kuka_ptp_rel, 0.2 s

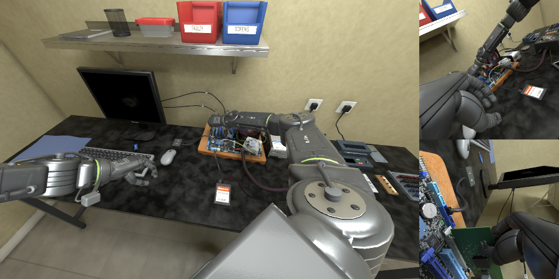R joints 66 61 -92 62 -35 10 74, 651 -469 101, 54 -34 -77, 67 72 16, 0, tips 12 35 103, 20 42 105, 5 43 105, -8 36 47, -18 35 43. L joints 125 20 -141 114 41 14 80, 418 -43 248, -17 -29 -94, -31 92 -23, 17, tips 13 -25 104, 20 -54 105, 6 -55 105, -8 -34 56, -18 -33 50. Torso joints 770. Camera 120 -51 644, 58 -43 -70, -59 -80 0

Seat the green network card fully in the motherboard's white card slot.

R: PTP_REL {A1 -1.89, A2 -0.14, A3 2.66, A4 -0.67, A5 1.01, A6 0.91, A7 -1.52}
L: GRIP(16.6)
